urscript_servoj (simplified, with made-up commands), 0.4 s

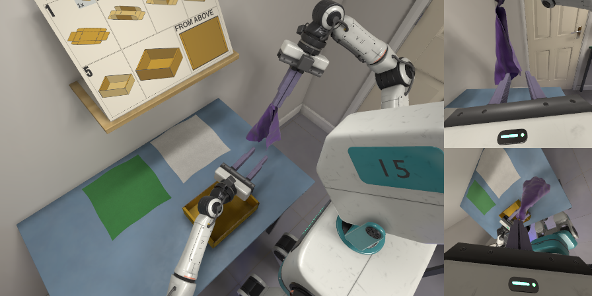R joints 124 52 -86 86 -49 100 100, 432 -200 369, 3 46 -89, -78 -54 -31, 1. L joints 49 34 -64 112 -73 26 -47, 410 -122 172, 7 -99 -10, -100 -7 0, 42. Torso joints 292. Base. Camera 183 332 969, 36 -41 -84, -73 -69 2
right: servoj([2.1728, 0.8996, -1.5027, 1.4982, -0.8544, 1.7513, 1.7539])
right: rq_move(252)
left: servoj([0.8602, 0.5892, -1.1149, 1.9464, -1.2749, 0.4564, -0.8150])
left: rq_move(172)
set_torso([0.292])
set_base([0.000, 0.000, 0.0000])

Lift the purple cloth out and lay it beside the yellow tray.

right: rq_move(253)
left: servoj([0.8981, 0.5021, -1.1811, 1.8944, -1.3588, 0.4032, -0.7461])
